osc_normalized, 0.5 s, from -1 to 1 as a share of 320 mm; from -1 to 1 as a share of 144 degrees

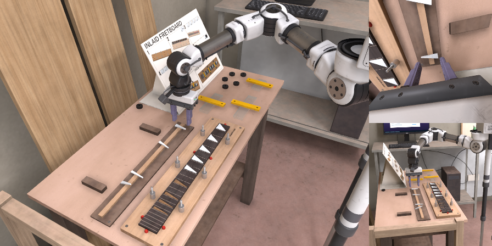R 722 144 44, -1 0 -100, 99 14 -1, 47. Base. Camera 175 887 753, 46 -64 -62, -82 -57 -2

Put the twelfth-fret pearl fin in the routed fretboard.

[-0.002, 0.016, -0.024, 0.000, 0.000, 0.000, 0.05, 0.000, 0.000, 0.000]
